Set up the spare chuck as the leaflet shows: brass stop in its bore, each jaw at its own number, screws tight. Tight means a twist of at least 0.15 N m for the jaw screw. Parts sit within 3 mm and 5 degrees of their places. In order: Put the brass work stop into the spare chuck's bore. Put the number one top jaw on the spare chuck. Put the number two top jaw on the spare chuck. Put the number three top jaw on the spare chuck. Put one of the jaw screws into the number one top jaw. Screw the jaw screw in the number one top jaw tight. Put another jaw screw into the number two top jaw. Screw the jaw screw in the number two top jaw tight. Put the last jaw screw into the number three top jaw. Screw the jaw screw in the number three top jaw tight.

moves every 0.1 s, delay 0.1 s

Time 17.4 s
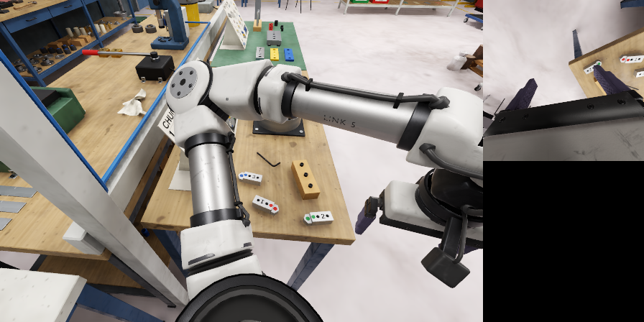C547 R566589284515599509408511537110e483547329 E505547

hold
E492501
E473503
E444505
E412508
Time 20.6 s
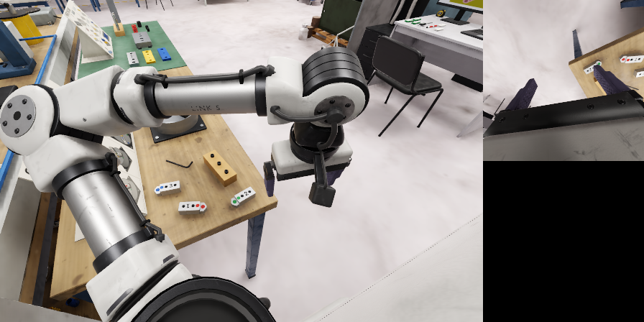C547 R540589305510599514401511499110e447547315 E483546

hold
hold
hold
hold
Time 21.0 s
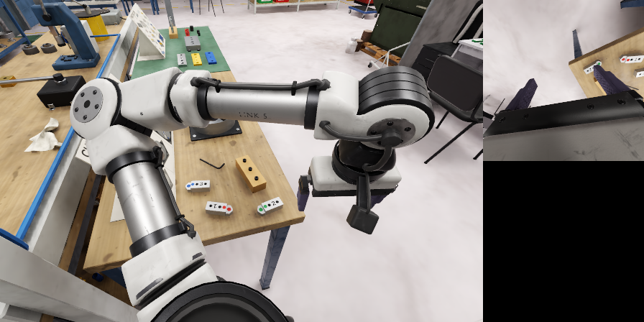C546 R544589302511599513401511505110e452548318 E486546

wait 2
B500499501
B503494507
B508486519
B513477532
B516470541
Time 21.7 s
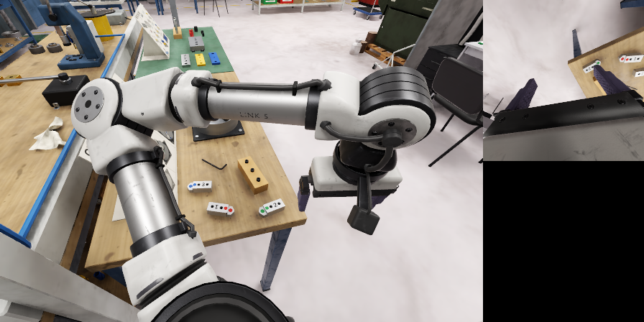C546 R544589302511598513401511505110e451548318 E486546

B517468543
B516470539
B513477531
B508486519
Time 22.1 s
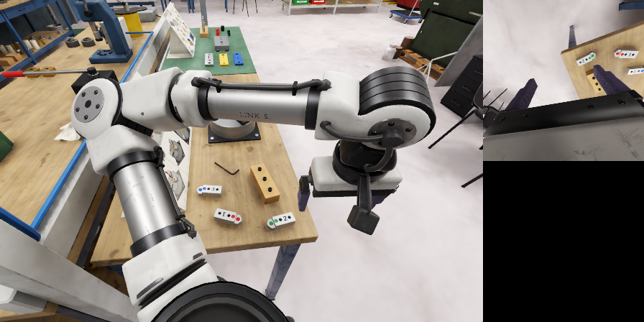C546 R544589302511599513401511505110e451548318 E486546

hold
B500498500
B499496500
B499491503
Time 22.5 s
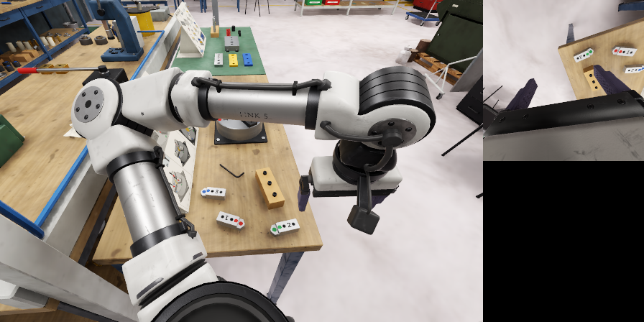C546 R545589302511599513401511505110e452548318 E486546

B500487504
B501484505
B501481505
B500478506
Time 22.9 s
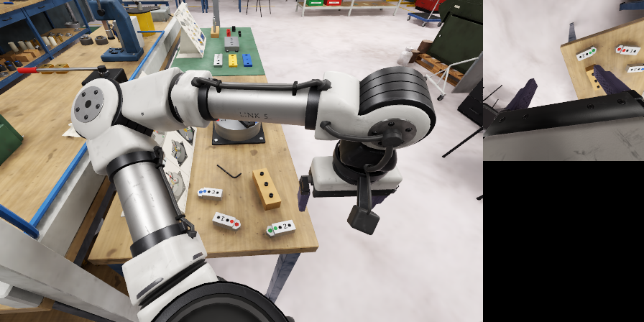C546 R544589302511599513401511505110e452548318 E486546

B500475507
B501473508
B501470508
B501468509
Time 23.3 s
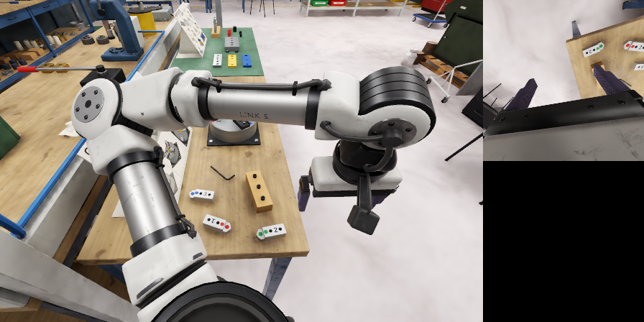C546 R544589302511599513401511505110e453548318 E486546

B500465510
B500463511
B501461511
B501460511
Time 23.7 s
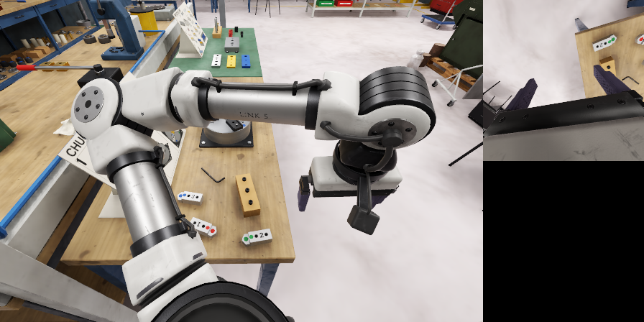C546 R544589302511599513401511505110e452548318 E486546

B501458512
B501457512
B501456513
B501455513
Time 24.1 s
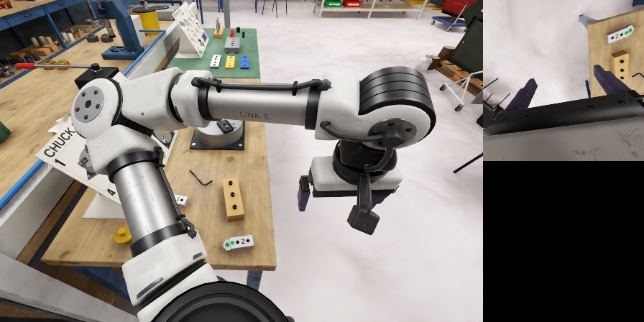C546 R544589302511599513401511505110e453548318 E486546

B501454513
B501454513
B501454513
B501454513
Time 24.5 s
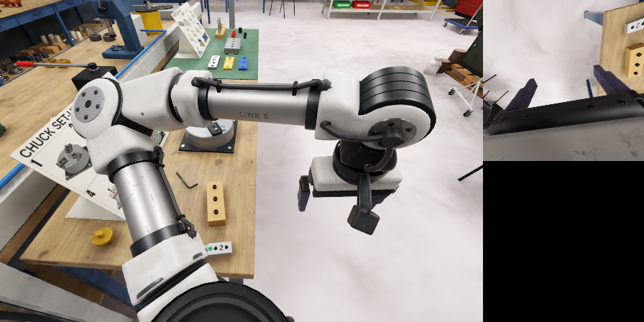C546 R544589302511599513401511505110e454548318 E486546

B501454513
B501454513
B501455513
B501457512
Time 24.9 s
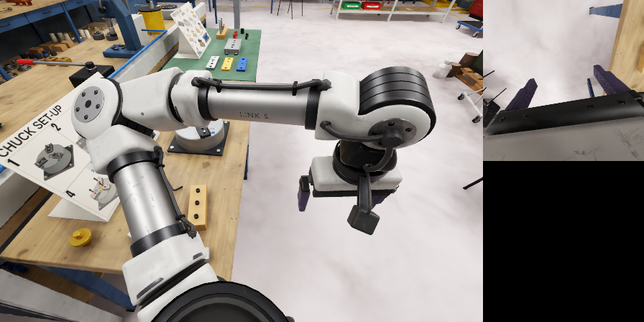C546 R544589302511599513401511505110e454548318 E486546

B501458512
B501460511
B501461511
B501463510
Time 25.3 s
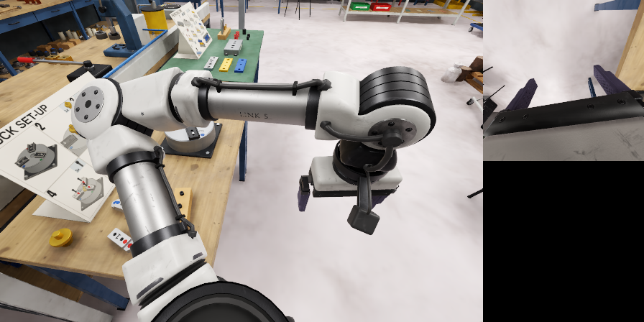C546 R544589302511599513401511505110e452548318 E486546

B501465510
B501467509
B500470509
B500472508
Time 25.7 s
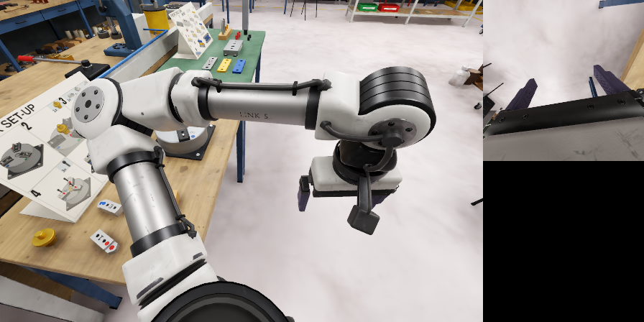C546 R544589302511599513401511505110e453548318 E486546

B500475507
B501478506
B501481506
B500484505
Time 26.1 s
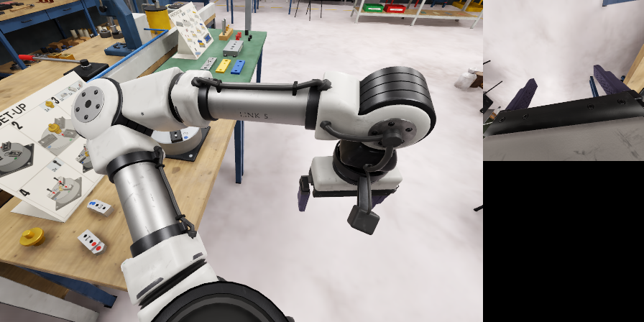C546 R544589302511599513401511505110e452548318 E486546

B500487504
B500490502
B500494502
hold
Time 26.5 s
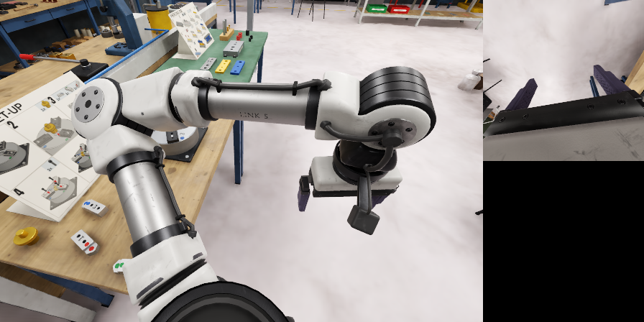C546 R544589302511599513401511505110e452547318 E486546

B500498502
B501496504
B501493508
B502490512
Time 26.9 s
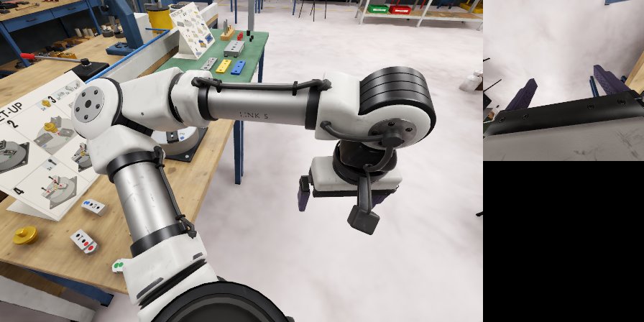C546 R544589302511599513401511505110e452548318 E486546

B502486516
B503483520
B503480524
B504477527
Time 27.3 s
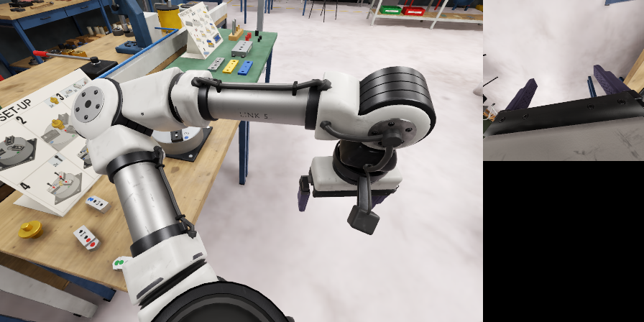C546 R544589302511599513401511505110e452548318 E486546

B505474531
B505471534
B506469537
B506467540
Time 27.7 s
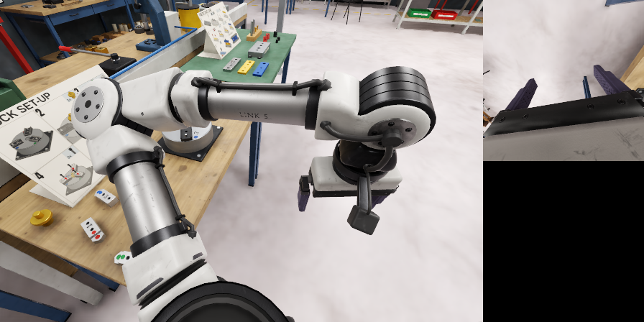C546 R544589302511599513401511505110e452548318 E486546

B507464543
B507462545
B508461547
B508459549
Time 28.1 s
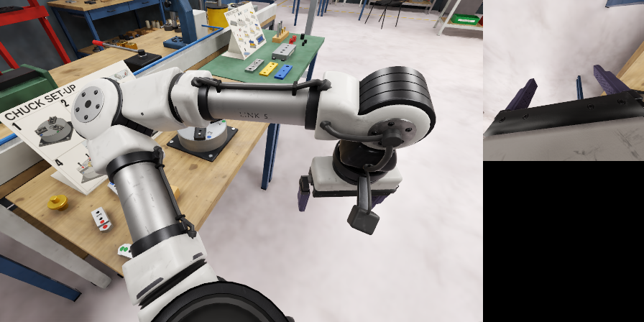C546 R544589302511599513401511505110e452548318 E486546

B508458551
B508456553
B509455554
B509455554
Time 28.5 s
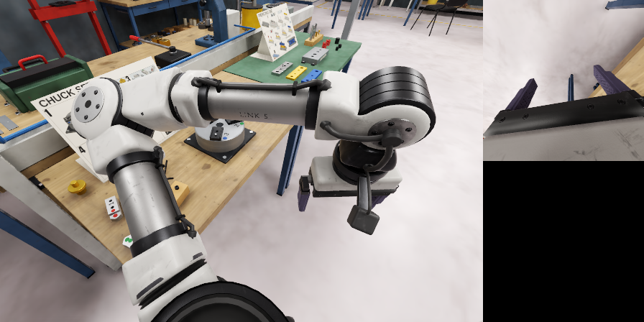C546 R544589302511599513401511505110e452548318 E486546

B509455554
B509454555
B510454555
B510454555
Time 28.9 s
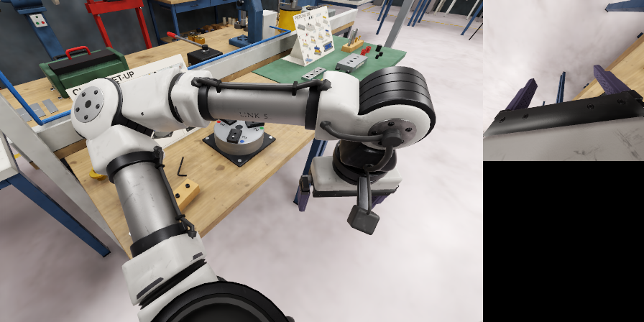C546 R544589302511599513401511505110e452548318 E486546

B509455554
B508456553
B508457552
B509458551
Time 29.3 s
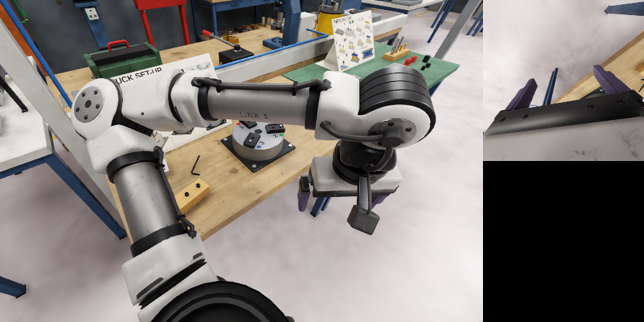C546 R544589302511599513401511505110e451548318 E486546

B508460549
B508461546
B507463544
B507465542
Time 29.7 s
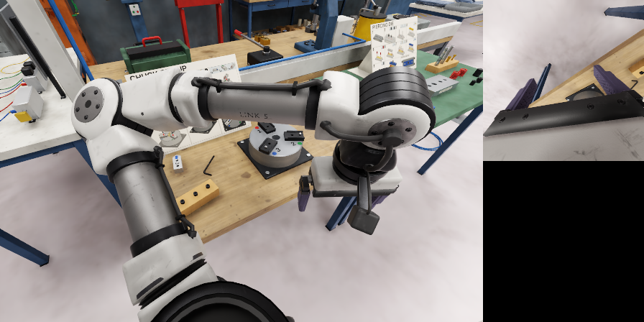C546 R544589302511599513401511505110e452548318 E486546

B506468539
B505470536
B505473533
B504475530
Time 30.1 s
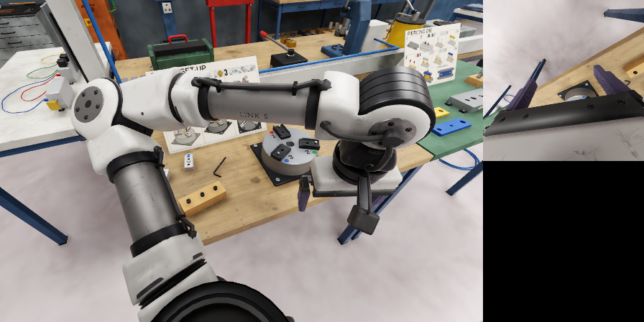C546 R544589302511599513401511505110e452548318 E486546

B504478526
B503481523
B503484519
B502488515
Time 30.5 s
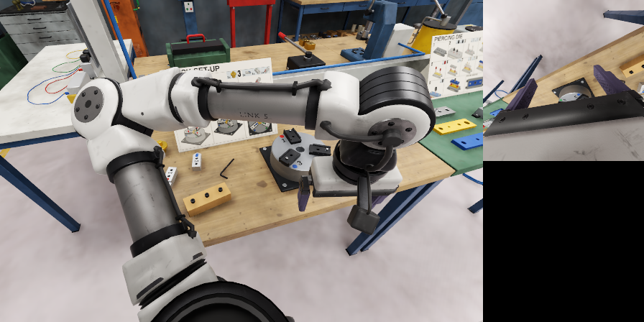C546 R544589302511599513401511505110e452548318 E486546

B501491511
B501494507
hold
hold
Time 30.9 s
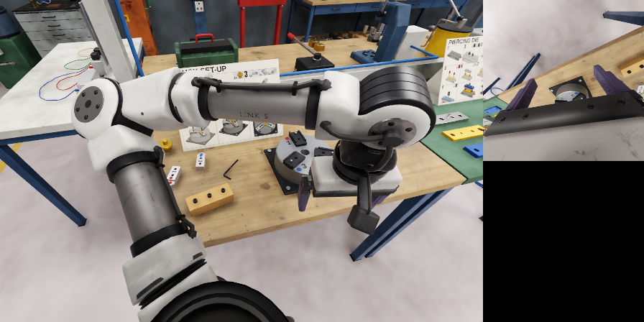C546 R544589302511599513401511505110e452548318 E486546

hold
hold
hold
hold
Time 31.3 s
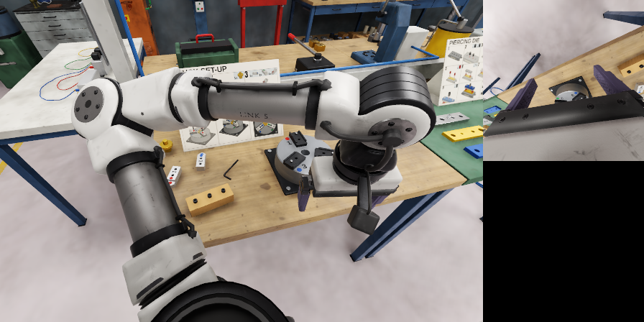C546 R544589302511599513401511505110e452548318 E486546

hold
R495500504500500500460
R488501510500500500460
R478502517500499501460
R469503524500498502500
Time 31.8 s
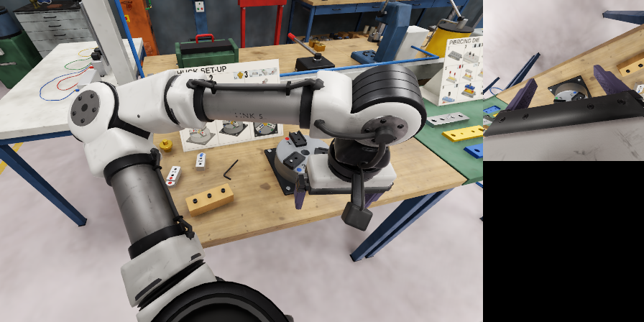C546 R541589305511599513401511505110e447551316 E486546

R460504532501496502460e462513474
R453505537503495503460e457502462
R450504539505494503464e460504461
R450504541508493502500e466513465
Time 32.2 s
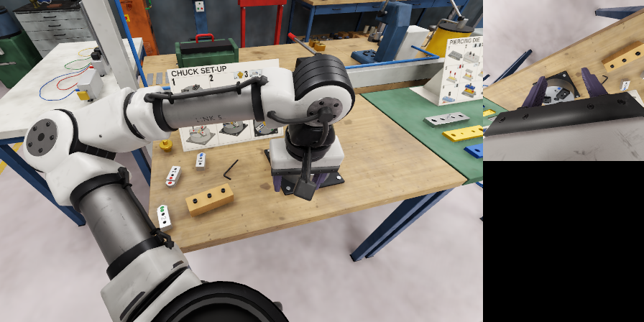C546 R524591319507598516400507499053e430556303 E486546

R450506542511493502500e468519466
R450506542513493502500e472519466
R450506541510493503500e478517471
R450506540506493503500e484514476
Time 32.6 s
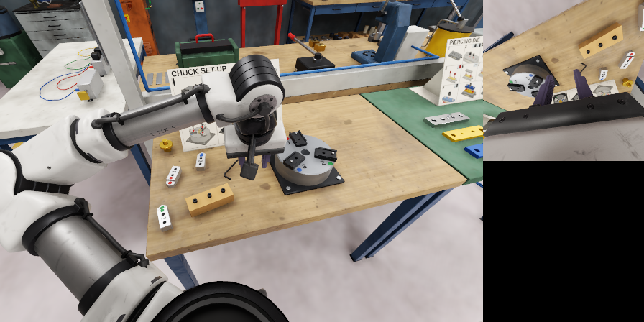C546 R503593337503595531401506490038e418564289 E486546

R450508539502493503500
R450508539501493503500
R451509539501494503500
R451510539502494503500e495507491
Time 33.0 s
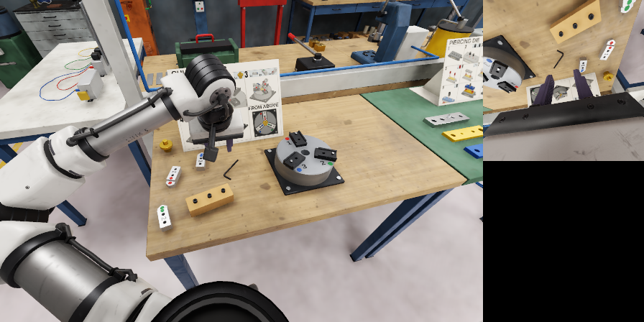C546 R482596353496594534402503480038e414569283 E486546

R451510540503493502500e497505494
R451511539503493502500e498507497
R452512539502493502500e500508502
R452514539503494502500e501506503
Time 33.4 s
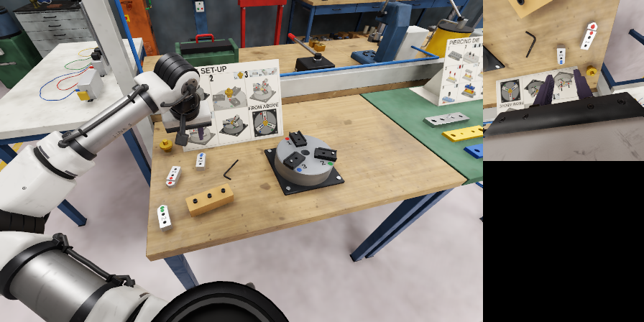C546 R459601372490593535405501470038e413572281 E486546

R452515539504494502500
R453517538504494503500e503514508
R457521537504495502500e504519511
R461524534504496502500
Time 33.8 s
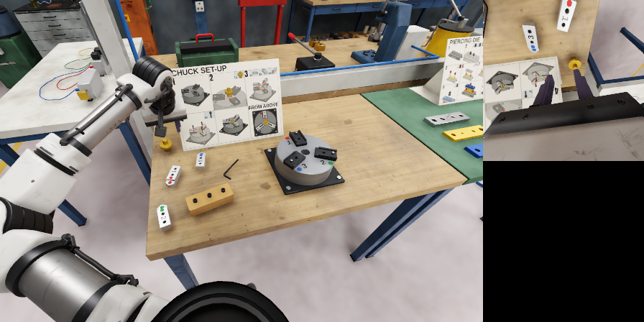C546 R439608388484591539407500462038e414577284 E486546

R470524526503497502500
R479524518502498501500
R489520512
R495515506
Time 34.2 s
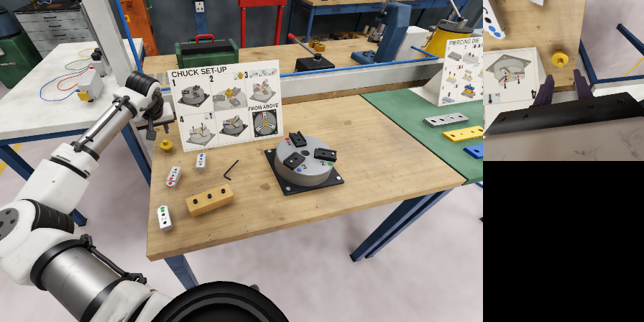C546 R429618396482590540409500459038e416583287 E486546

R499508502
hold
hold
hold
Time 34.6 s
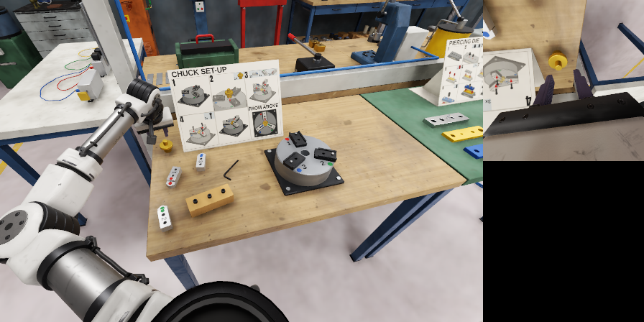C546 R428621397482589541409500459038e416585287 E486546

hold
R501504503
R501510507
R502519512500501500500
R502524515500502500500
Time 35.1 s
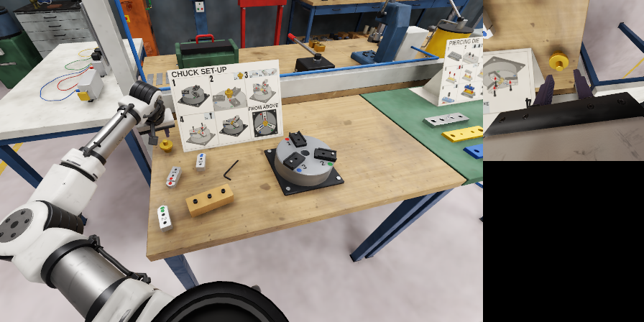C546 R429627401482590541408500460038e417587289 E486546

R501523514
R498518510
R498514506
R498509503
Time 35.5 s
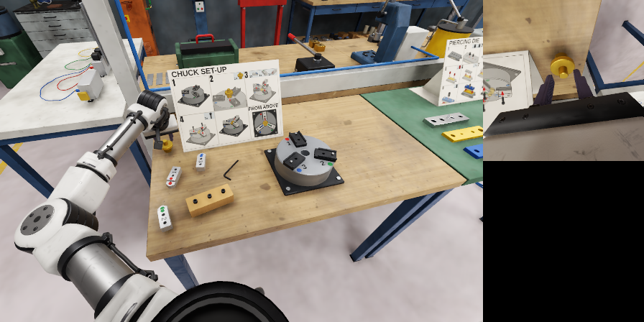C546 R428633404483590541408500461038e420591292 E486546

R499504502
hold
R500500500
hold
R500500500500500500462
hold
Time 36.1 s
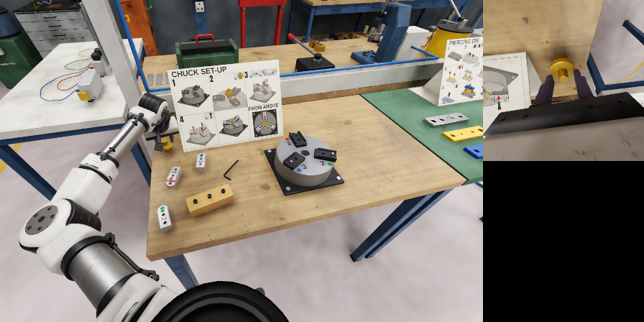C546 R428634405483589541408500461038e420591293 E486546

hold
hold
hold
hold
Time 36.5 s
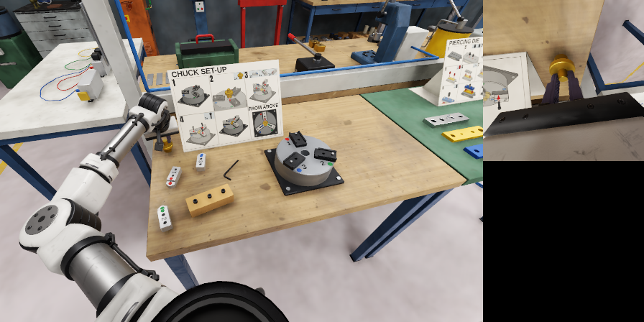C546 R428634405483589541408500461017e420591293 E486546

R500499500
R500494499
R502487498e498491499
R510477490e494486493
R521469480
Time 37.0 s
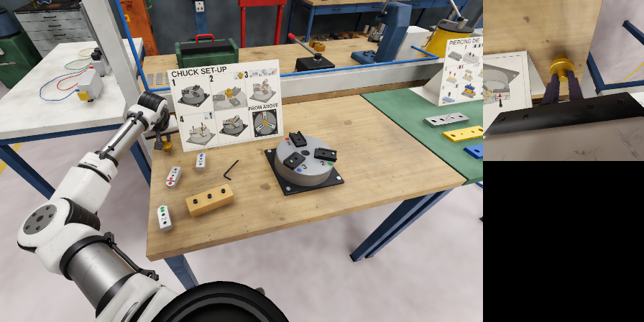C546 R430629403483589541408500461017e419588291 E486546

R534469471
R544472465499500499500
R551477464499500497500
R554480465498501496500e498492497
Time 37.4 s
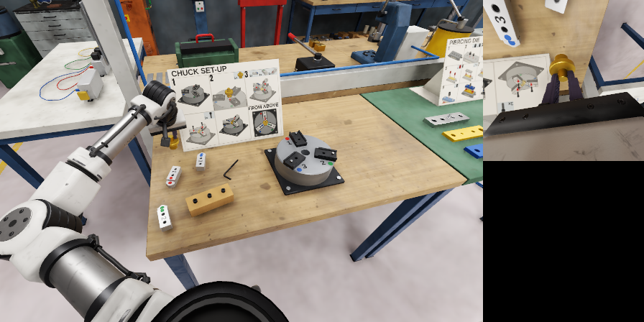C546 R444619391483590541408501461017e416584287 E486546

R557482467498503495500e501494502
R560483470497504495500e503495507
R562485474497508496500e508493515
R563487478498513499500e510491519
